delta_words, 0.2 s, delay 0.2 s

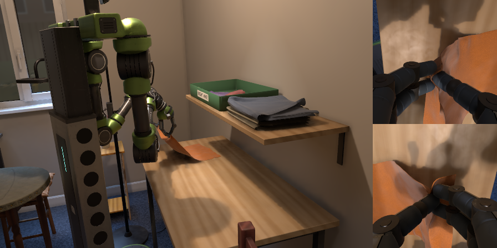R -122 484 1574, 9 100 3, -92 10 -37, 0, tips 0 -3 146, 12 6 147, -12 2 146. L -204 484 1782, 10 99 3, 96 -10 27, 0, tips 0 7 143, 12 -6 145, -12 -6 145. Base. Camera 670, -2 27 96, 100 6 0

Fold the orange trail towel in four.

R up 47t500514493i500489495m500491496 L left 1 up 47t500493497i500505498m500506498 B500500500
